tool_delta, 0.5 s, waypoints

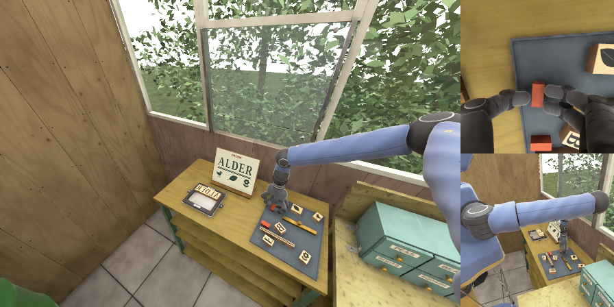R 249 784 552, 0 100 -1, 78 -1 -63, 22, tips 0 -23 158, 15 21 160, -15 21 160. Camera 1657, 0 58 81, 100 0 0

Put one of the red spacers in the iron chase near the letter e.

R500500499500500501478t500505499i500496500m500496500
